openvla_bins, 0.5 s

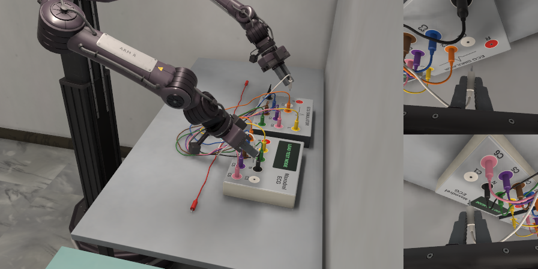R 131 44 1049, 64 50 57, -43 -39 82, 11. L 313 -193 1425, 54 84 -1, 75 -48 47, 11. Base. Camera 751, 0 -84 -54

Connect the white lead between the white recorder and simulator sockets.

133 137 130 150 128 129 0 133 135 131 111 114 140 1 128 128 128
